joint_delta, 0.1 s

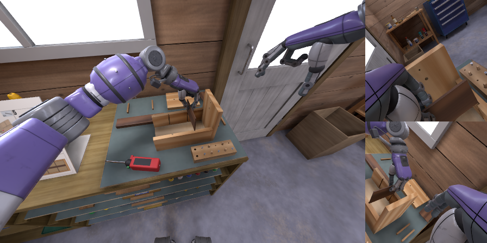R joints 113 75 -58 118 97 -80 11, 443 -249 336, 1 0 -100, 82 57 1, 93, tips 15 -7 124, 24 101 125, 6 100 126, -10 41 66. L joints 93 23 -62 80 92 -70 -33, 538 -30 160, -5 -10 -99, -15 98 -9, 0, tips 15 -38 124, 23 -54 125, 7 -52 125, -10 -43 56. Torso joints 440. Base. Head 0 49. Camera 161 0 500, 66 0 -75, 0 -100 0

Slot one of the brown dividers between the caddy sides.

Rt500500500i500500500m500500500r500500500 L498500500496500500496499t500493498i499503499m499505498r500500500 B500500500 E499499
